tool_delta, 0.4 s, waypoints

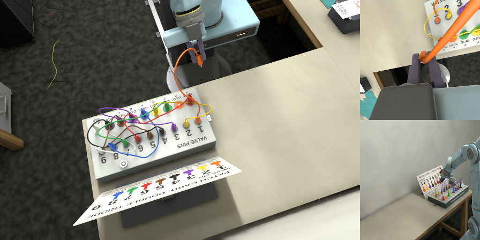R 21 518 424, 26 85 -46, -96 19 -19, 13. Camera 780, -6 91 42, 100 7 0

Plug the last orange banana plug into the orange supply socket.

R460576514491510471487
